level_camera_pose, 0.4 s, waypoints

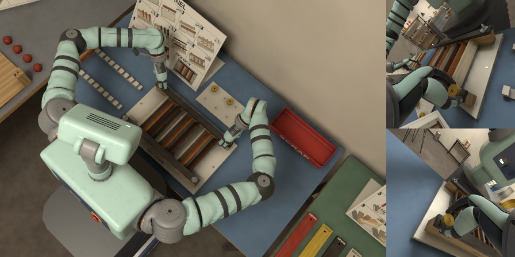R 209 1396 418, -1 100 0, -82 -1 -58, 28, tips 12 18 104, 20 59 105, 5 58 104. L -60 1397 663, -1 100 0, -36 -1 93, 28, tips 15 -19 104, 21 -60 105, 6 -60 105. Base. Camera 2305, 5 95 32, 100 -5 0
R552849354499600500418499442028t500500500i500500500m500500500 L485849416499600500464499593028t500500500i500500500m500500500 B500500500

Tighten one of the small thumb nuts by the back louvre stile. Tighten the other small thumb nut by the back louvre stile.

R552849355500600500491500400028t501500500i500501500 L484849416500600501406500533029t499500500
